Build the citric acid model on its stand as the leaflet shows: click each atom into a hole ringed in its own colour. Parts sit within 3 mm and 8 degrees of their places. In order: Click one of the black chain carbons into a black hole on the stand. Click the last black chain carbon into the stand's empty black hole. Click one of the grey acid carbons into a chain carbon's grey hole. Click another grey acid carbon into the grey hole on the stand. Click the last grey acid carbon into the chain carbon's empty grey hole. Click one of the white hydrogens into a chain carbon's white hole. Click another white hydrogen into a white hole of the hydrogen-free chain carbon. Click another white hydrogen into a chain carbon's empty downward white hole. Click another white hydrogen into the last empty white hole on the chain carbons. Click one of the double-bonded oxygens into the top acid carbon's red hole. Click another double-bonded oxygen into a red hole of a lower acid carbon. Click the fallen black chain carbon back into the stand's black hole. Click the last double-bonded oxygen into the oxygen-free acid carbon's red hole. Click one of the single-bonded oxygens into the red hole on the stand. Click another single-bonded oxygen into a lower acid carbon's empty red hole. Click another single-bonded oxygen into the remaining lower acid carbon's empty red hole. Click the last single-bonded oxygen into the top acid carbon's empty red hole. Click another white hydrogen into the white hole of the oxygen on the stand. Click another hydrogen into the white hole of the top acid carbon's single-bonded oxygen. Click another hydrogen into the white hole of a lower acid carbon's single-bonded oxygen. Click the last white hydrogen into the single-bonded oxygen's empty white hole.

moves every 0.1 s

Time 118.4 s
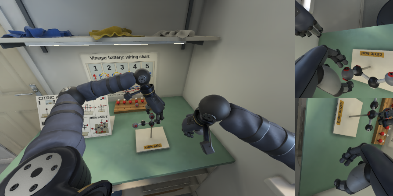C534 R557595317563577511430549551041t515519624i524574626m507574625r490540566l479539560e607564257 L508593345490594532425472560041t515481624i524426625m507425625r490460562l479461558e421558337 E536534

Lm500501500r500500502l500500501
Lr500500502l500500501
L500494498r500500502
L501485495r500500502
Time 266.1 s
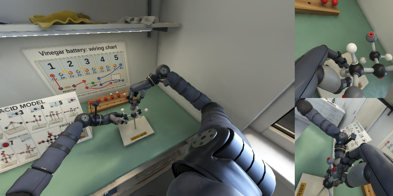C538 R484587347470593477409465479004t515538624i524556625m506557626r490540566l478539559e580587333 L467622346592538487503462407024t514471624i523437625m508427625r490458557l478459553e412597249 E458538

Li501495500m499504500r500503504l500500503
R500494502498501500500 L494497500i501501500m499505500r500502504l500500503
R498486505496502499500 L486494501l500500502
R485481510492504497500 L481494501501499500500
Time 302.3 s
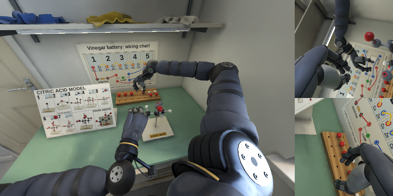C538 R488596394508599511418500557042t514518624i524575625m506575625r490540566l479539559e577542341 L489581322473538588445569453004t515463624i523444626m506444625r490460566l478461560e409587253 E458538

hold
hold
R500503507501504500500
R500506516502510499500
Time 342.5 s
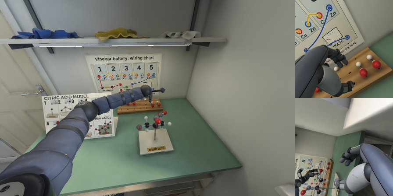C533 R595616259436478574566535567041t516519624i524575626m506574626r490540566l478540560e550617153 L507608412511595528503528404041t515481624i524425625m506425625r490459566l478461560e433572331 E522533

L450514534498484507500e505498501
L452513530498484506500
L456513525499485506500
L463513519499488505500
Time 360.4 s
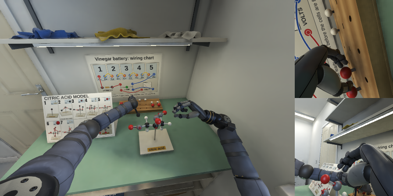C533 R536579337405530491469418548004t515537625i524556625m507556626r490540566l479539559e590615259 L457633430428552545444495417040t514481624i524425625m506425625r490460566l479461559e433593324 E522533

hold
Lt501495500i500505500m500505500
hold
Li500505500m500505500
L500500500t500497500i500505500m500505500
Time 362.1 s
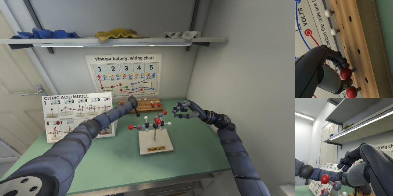C533 R536579337405530491469418548004t515537625i524556625m507556626r490540566l479539559e590615259 L457633430428552545444495417023t515474624i524436625m506435625r491460561l479460555e433593324 E522533

Lm500503499
Lr500499498
Lr500499498l500499499
Lt500493499
Lm500504499l500500499
Lt500493498r500499499
hold
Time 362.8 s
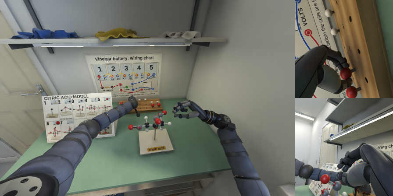C533 R536579337405530491469418548004t515537625i524556625m507556626r490540566l479539559e590615259 L457633430428552545444495417023t515474624i524436625m506435625r490458558l478459552e433593324 E522533

hold
L500491499m500504498l500500499
L500483499r500500499
L500480500l500499499e495490503
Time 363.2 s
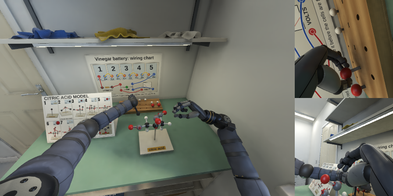C533 R536579337405530491469418548004t515537625i524556625m507556626r490540566l479539559e590615259 L457629430428552546444495417023t515474624i524436625m506435625r490458557l478459551e432592324 E522533

L501483500t501492498
L500490500r499499499
hold
hold
hold
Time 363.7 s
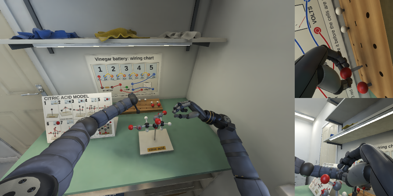C533 R536580337405530491469418548004t515537625i524556625m507556626r490540566l479539559e590615259 L457625430428552545444495417023t516473624i524435625m506435625r489457556l478458551e431590325 E522533

R501490505498502498500t500492500i500508500m500508500 L504489497502502504500
R502479512496504495500t500484500i500516500m500517500 L509478493504505508500t500493499i499504499m500505498
R503468519494507492500t500483500i500517500m500517500 L516469488507508512500
R503461523492509490500 L522464484508510515500
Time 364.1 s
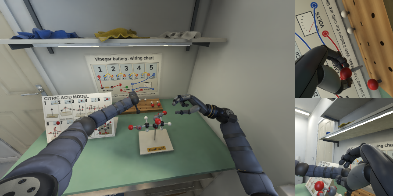C533 R536572342407536494467423555032t515524625i524570625m507571626r490540566l479539559e593609263 L461617428426542553439494421023t516474624i524436625m506435625r489457556l478458551e428589324 E522533

R502452527490512488500 L527458479510512517500
R500448530489515487500 L530455474511513518500
R494448529488519486500 L531455471512512518500e490489501
R485452527488521485500 L531456470512512518500
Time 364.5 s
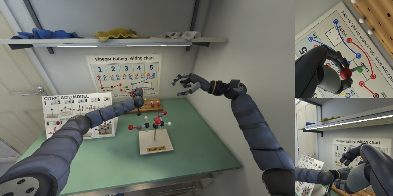C533 R536551355416553506467440573041t514519625i524575625m507575626r490540566l479539559e601587273 L474597418431512571428488432023t516474624i524436625m506436625r489457556l478458551e423586324 E522533

R478457525488522485500 L530457469513512518500
R473463524489523486500 L529457469513512518500
R470469523490524487500 L529458468513511517500
R469474522491525487500 L529458467514511517500
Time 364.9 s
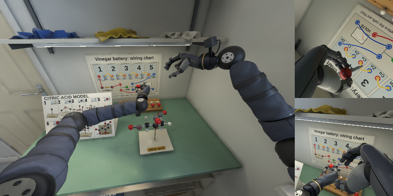C533 R526536366433572520484460590041t514519625i524575625m507575626r490540566l479539559e598559281 L487577405446481582421480443023t516474624i524436625m506436625r489457556l478458551e420581325 E522533

R472482519493524488500 L528460466514511517500
R475490516495521490500e470458509 L526460466514511516500e497485503
R479499512496518492500 L525462468514510514500e497485503
R484504509497514494500 L523466470513508513500e500487503
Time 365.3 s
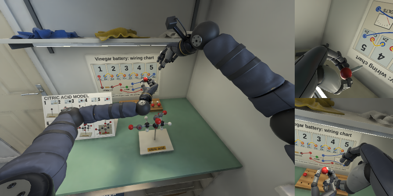C533 R516531374453583531507469595041t514519625i524575625m507575626r490540566l479539559e586541285 L500558390467453582418472451023t516474624i524436625m506436625r489457556l478458551e419576326 E522533

R489508507499509496500 L519471475511507511500
R493511506500504498500 L516475480509506509500
R497508504 L511481484507504507500
R499503501 L508486488505503505500
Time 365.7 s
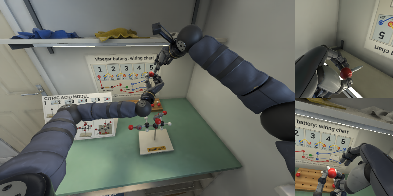C533 R513535376459585534514469594041t514519625i524575625m507575626r490540566l479539559e581540287 L507548381481439577418467453023t516474624i524436625m506436625r489457556l478458551e419572327 E522533

L504492494503501502500t499492499i500503500m500504499
hold
hold
hold
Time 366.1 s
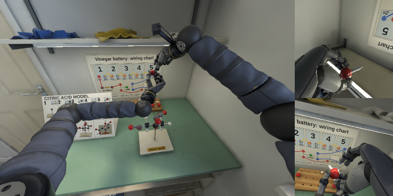C533 R513535376459584534514469594041t514519625i524575625m507575626r490540566l479539559e581540287 L508545379484436575418466453023t515473625i524436626m506435625r489457556l478458551e420571327 E522533

hold
hold
R497506502500498500500
R494511505500497500500
R494513506500497500500
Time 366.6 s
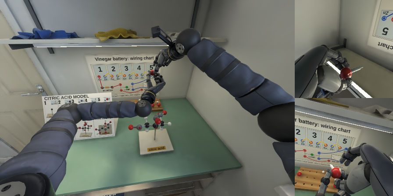C533 R512537377458585533512469594041t514519625i524575625m507575626r490540566l479539559e580541287 L508545379484436575418466453023t515473625i524436626m506435625r489457556l478458551e419571327 E522533

R495511505
R495510504
R495509503e499500500
hold
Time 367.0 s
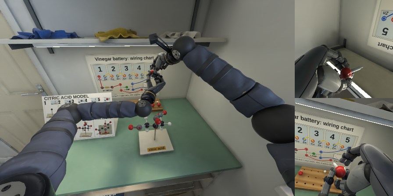C533 R509542379457585532511469595041t514519625i524575625m507575626r490540566l479539559e579543288 L508545379484436575418466453023t515473625i524436626m506435625r489457556l478458551e419571327 E522533

R499501500
hold
Rt501507500i500495500m500494500 Lt501493498i499503499m500505498
hold
Rt500507500i500495500m500494500
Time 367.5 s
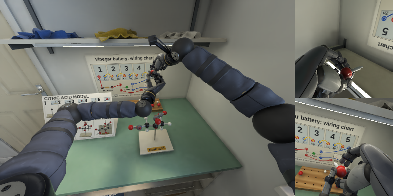C533 R509542379457584532511469595035t515522625i524572625m507572626r490540566l479539559e579543288 L508546379484436575418466453023t515473624i524436626m506435625r489457556l478458551e419571327 E522533

Rt500505500i500495500m500494500
Rt500502500i500495500m500494500
Rt500499499i500495500m500494499
Ri500495500m500499499
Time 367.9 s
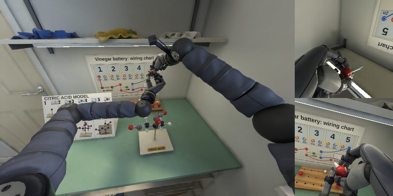C533 R509542379457585532511469595026t515526625i524566625m507566626r490540566l479539559e579543288 L508546379484436575418466453023t516474624i524436626m506435625r489457556l478458551e420571327 E522533

Ri500495500
Rt500503500i500499500m500497499
Rt500508499i499498499m499495499r500500498l500500499
Rr500500497l500500497
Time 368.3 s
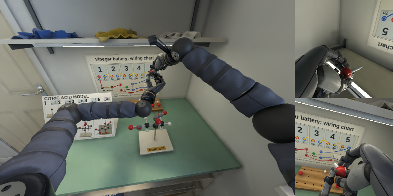C533 R509542379457584532511469595025t515525624i524564626m507565625r490540566l479539559e579543288 L508546379484436575418466453023t516474624i524436625m506435625r489457556l478458551e420571327 E522533

Ri499497499r500500497
Rm500495499r500500497l501500498
Rt501506499r500500497l501501498
Rm500495498l500500498
hold
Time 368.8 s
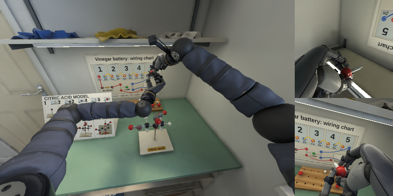C533 R509542379457584532511469595024t515526624i523564625m506564626r490540561l479540555e579543288 L508546379484436575418466453023t516474624i524436625m506436625r489457556l478458551e419571327 E522533

Rr500501498l500501498
Lt500496499i500501499m500502499
Lt499500500i500501500m500500501
Lt500501500i500498500m500498500
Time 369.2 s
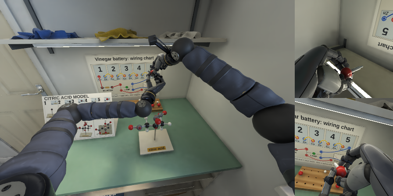C533 R509542379457584532511469595024t515526624i523564625m506564626r490541559l479541553e579543288 L508546379484436575418466453024t516475624i524436625m506435625r489457556l478458551e419571327 E522533

Rt500506499r500501499 Lt500503500i500497500m500497500
Lt500504500i500496500m500496500
Lt500506500i500492500m500492500r500501502l500501501
Lt500503500m500492500r500502505l501502505
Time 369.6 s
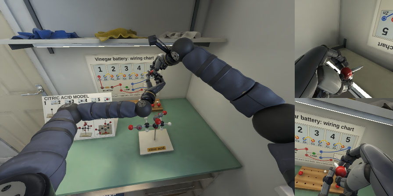C533 R509543379457585532511469595024t515526624i523564625m506564625r490541558l479541553e579543288 L508545379484436575418466453033t515479624i524431625m506431625r489457556l478458551e419571327 E522533

Lm500495500r500501504l500501503
Lr501503504l501501505
Lr501502504l501501504
hold
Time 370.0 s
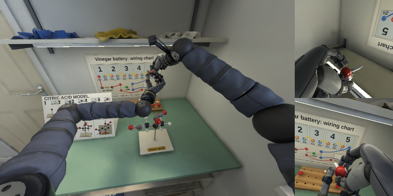C533 R509543379457585532511469595024t515526624i523564625m506564625r490541558l479541553e579543288 L508545379484436575418466453039t515480624i524426625m506426625r490460562l478460557e419571327 E522533

Lr500500502l500501502
L501503496r500500502
L502508490l500500501
Rt499507498m500496499 L503511486
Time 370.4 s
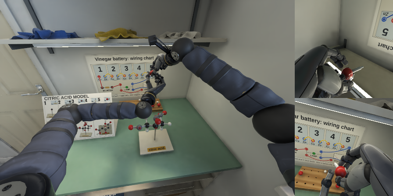C533 R509542379457585532511469595024t515526624i523564625m506564625r490541558l479541553e579543288 L509547377484436575418466453039t515480624i524426625m506426625r491461565l478461559e420572327 E522533

L503512485r499499501
L503510488
L501505494
hold
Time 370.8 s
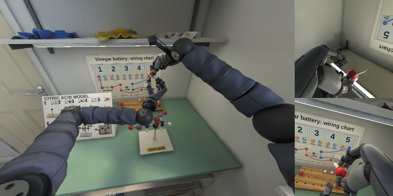C533 R509542379457584532511469595023t514526624i523564625m506564626r490541558l479541553e579543288 L510551372484436575418466454039t515480624i524426625m506426625r490460566l478461559e421575327 E522533

hold
hold
Rt500507499m500495498 L501501498495502497500t500495500i500505500m500504501
Rr500501499l500500499 L501502496490504494500
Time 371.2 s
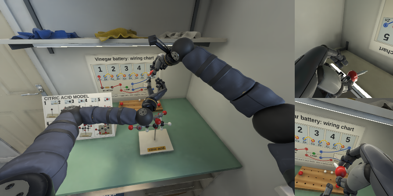C533 R509542379457585532511469595024t514526624i523564625m506564626r490542558l479541553e579543288 L510552372483440579416467457035t515478624i524429625m506427625r490460566l478461559e421575326 E522533

Rt500508498 L502504494484505491500t500495500i500505500m500505500
L501505494479506489500t500496500i500505500m500506500e499494501
Rt501508498 L501506494475506488500t499496500i500505500m500506500e499493501
L501507494473505487500t499496500i500505500m500505500e500493501
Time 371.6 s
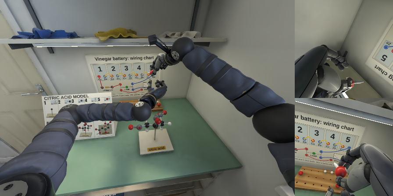C533 R509542379457585532511469595023t514526624i523564625m506564626r490542557l478541552e579543288 L510555370483472594408470475023t515473624i524435625m506435626r490460566l478461559e420573327 E522533

L502507494473504486500t500496500i500505500m500506500e501494501
Rt500509498i500497499m500495498r499501499 L501507495472502486500t500496500i500505500m500506500
Rl500501499 L500508496472501487500t500496500i500505500m500506500
L500509496472500487500t500496500i500505500m500505500
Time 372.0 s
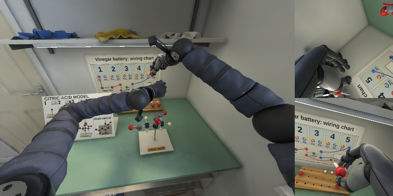C533 R509543379457584532511469595023t514526624i524564625m506564625r490543557l478542552e579543288 L510561368485515598402482487011t515468624i524441626m506442626r490460566l478461559e421571327 E522533

Rr500500499 L500509495472499487500t500496500
L499508495472498487500t500495500
L499509495472496487500t500496499i499503499m500502499r500500499
L499509496471495488500t500498500i500501500m500500499r501500500
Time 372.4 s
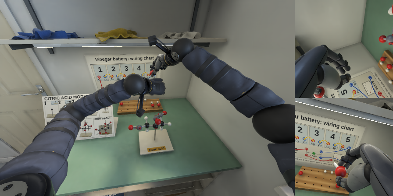C533 R509543379457584532511469595023t514526624i524564625m506564625r490543556l478542551e579543288 L510566366488557581401497488003t515463624i523445625m506444625r490460566l478461559e422571328 E522533

L500509496471494489500
L499510496472492489500i500499500m500499500r500500501
L499510496473491490500
L499509496473491490500
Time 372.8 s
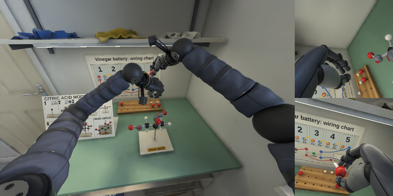C533 R509543379457585532511469595023t514526624i524564625m506564625r490543556l478542551e579543288 L510571363492587549403505476004t515463624i523444625m506444625r490460566l478461559e424573328 E522533

L499510496472490491500
L499511496472489492500e503502501
L499511496472489493500
R501500499501500500500 L498510496472489493500
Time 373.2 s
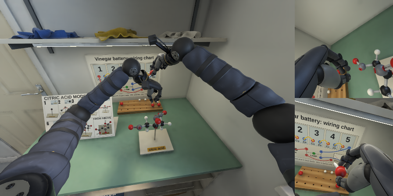C533 R509542379457584532511469595023t514526624i524564625m506564625r490543556l478542551e579543288 L510576359499600508409502458004t515463624i523444625m506444625r490460566l478461559e426574329 E522533

R506501497505499499500 L499511496472488493500
R513505495510498498500 L499512496473488494500
R521516492516498496500 L500512496473488495500
R527529489520499495500 L501512496473488496500
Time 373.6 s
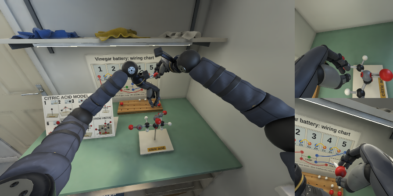C533 R516547377460579547507452587023t514526624i524564625m506564625r490543556l478542551e589549285 L510581356510594468418490444004t515463624i523444625m506444625r490460566l478461559e427578328 E522533

R530542485523501493500 L501511496475489497500
R528550482524504491500 L500510496477491498500
R520554477523509490500 L499508497481493499500
R512553473521514490500e505567479 L499507497485494499500
